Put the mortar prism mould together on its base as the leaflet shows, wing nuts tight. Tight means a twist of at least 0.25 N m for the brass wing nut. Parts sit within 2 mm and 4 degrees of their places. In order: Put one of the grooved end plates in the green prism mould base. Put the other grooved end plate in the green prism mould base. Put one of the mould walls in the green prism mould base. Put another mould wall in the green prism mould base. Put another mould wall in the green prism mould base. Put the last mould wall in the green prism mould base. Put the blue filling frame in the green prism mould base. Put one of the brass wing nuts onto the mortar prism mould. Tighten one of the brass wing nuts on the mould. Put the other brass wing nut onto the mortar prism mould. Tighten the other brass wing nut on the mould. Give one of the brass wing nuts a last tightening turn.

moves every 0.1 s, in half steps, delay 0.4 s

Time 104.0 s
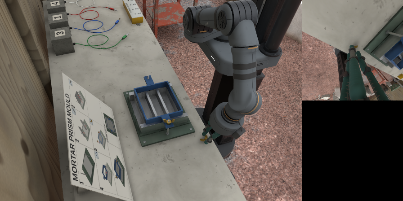C550 R552710385486598517402489484024e556596412

R498496501495510496500
R502498499499502498500
hold
R500500500500500500500
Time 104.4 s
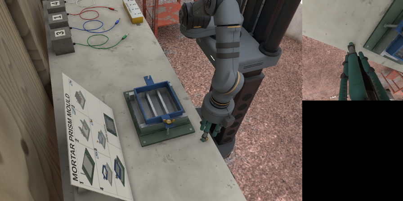C550 R550705386499600501400499507044e548588424

hold
R500500500
R498502501500500500478
R499506508500496500500
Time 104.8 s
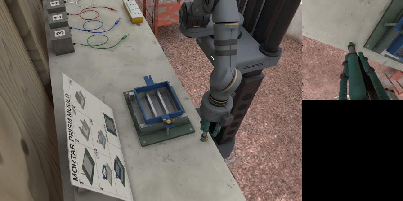C550 R550705386500600500400500509044e546587426

R502512516500490500500
R503516523500486500500
R502520526500486500500
R502522526500486500500
R503522523500486500500
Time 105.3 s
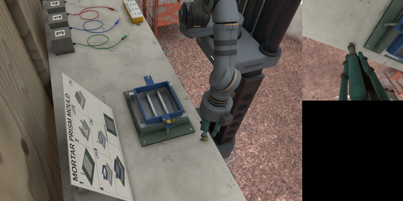C550 R550705386500600500400500508037e546587426

R502524516
R500526507502496499500
R500524500
R500522497
